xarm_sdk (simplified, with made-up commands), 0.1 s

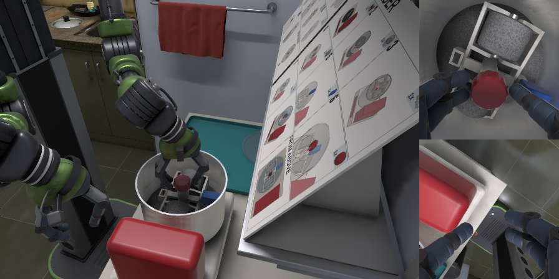R 386 -368 1081, 0 0 -100, -71 -71 0, 35, tips 0 -27 145, 12 25 146, -12 25 146. L 483 -139 1010, -1 -1 -100, 89 45 -1, 44, tips 0 32 145, 12 -30 146, -12 -29 146. Base. Camera 729 -591 1556, -28 72 -63, 93 36 0
right.set_servo_cartesian([385.9, -368.1, 1081.4, -179.9, -0.1, -44.9])
right.set_gripper_position(236)
right.move_thumb(0.0, -26.9, 145.0)
right.move_index(11.5, 25.3, 146.3)
right.move_middle(-11.5, 25.3, 146.4)
left.set_servo_cartesian([482.6, -138.7, 1010.1, -179.3, 0.1, 116.8])
left.set_gripper_position(297)
left.move_thumb(0.0, 31.5, 145.0)
left.move_index(11.5, -29.8, 146.5)
left.move_middle(-11.5, -29.5, 146.4)
base.move(0.0, 0.0, 0.0)

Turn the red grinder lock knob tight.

right.set_servo_cartesian([385.9, -367.5, 1081.6, -180.0, -0.2, -44.9])
right.move_thumb(0.0, -26.0, 145.0)
right.move_index(11.5, 25.0, 146.2)
right.move_middle(-11.5, 25.2, 146.3)
left.set_servo_cartesian([484.3, -138.7, 1011.5, -180.0, 0.0, 150.3])
left.set_gripper_position(233)
left.move_thumb(0.0, 27.4, 145.0)
left.move_index(11.5, -24.4, 146.5)
left.move_middle(-11.5, -23.9, 146.4)
base.move(0.0, -0.1, 0.0)
